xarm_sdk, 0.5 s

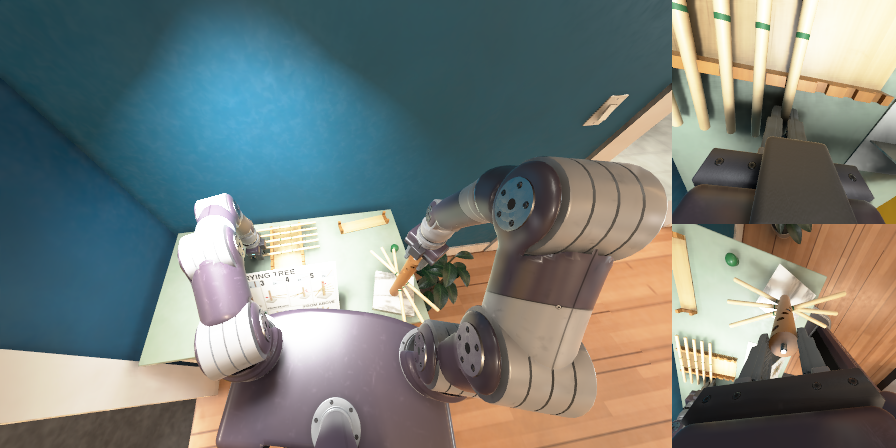R 323 -206 325, 1 0 -100, -75 -66 -1, 37. L 442 380 23, 0 0 -100, -97 -26 0, 10. Base. Camera 14 7 933, 57 4 -82, 8 -100 0
right.set_servo_cartesian([323.4, -206.1, 324.6, -179.7, -0.6, -48.4])
right.set_gripper_position(337)
left.set_servo_cartesian([442.1, 379.5, 23.5, 179.7, -0.2, -75.1])
left.set_gripper_position(95)
base.move(0.0, 0.0, 0.0)

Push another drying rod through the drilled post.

right.set_servo_cartesian([323.4, -206.1, 325.1, -179.7, -0.6, -48.5])
right.set_gripper_position(0)
left.set_servo_cartesian([442.6, 361.3, 72.3, 179.4, -0.1, -76.2])
left.set_gripper_position(0)
